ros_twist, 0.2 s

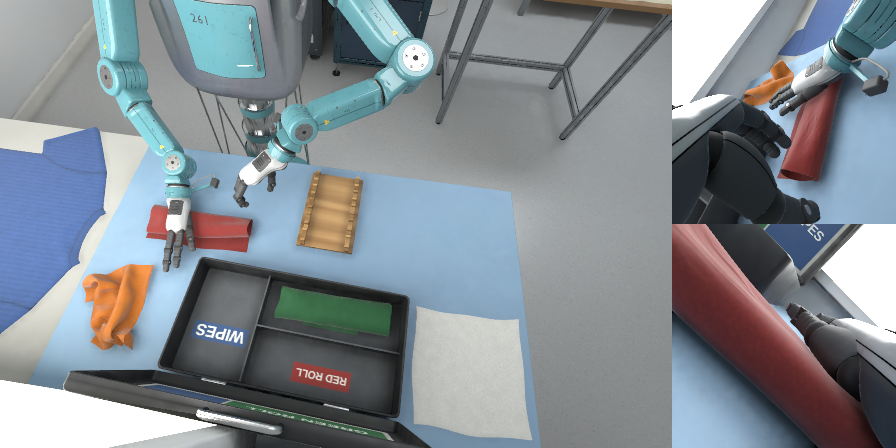R 578 -41 816, 46 7 -88, 88 12 47, 30, tips 56 104 74, 27 144 96, 4 153 102. L 456 144 947, 10 -10 -99, -70 70 -14, 60, tips 15 -9 124, 22 -84 126, 4 -84 125. Base. Camera 894 385 1683, -46 -4 -89, -14 99 3

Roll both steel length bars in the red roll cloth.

right_twist: {linear: {x: 0.049, y: 0.000, z: 0.001}, angular: {x: 0.00, y: 0.00, z: 0.00}}
right_gripper: {position: 0.030}
right_thumb: {thumb_x: 0.008, thumb_y: -0.003, thumb_z: 0.000}
right_index: {index_x: 0.000, index_y: 0.000, index_z: 0.000}
right_middle: {middle_x: 0.000, middle_y: 0.000, middle_z: 0.000}
left_twist: {linear: {x: 0.000, y: 0.000, z: 0.000}, angular: {x: 0.00, y: 0.00, z: 0.00}}
left_gripper: {position: 0.060}
left_thumb: {thumb_x: 0.000, thumb_y: 0.000, thumb_z: 0.000}
left_index: {index_x: 0.000, index_y: 0.000, index_z: 0.000}
left_middle: {middle_x: 0.000, middle_y: 0.000, middle_z: 0.000}
cmd_vel: {linear: {x: 0.000, y: 0.000}, angular: {z: 0.00}}
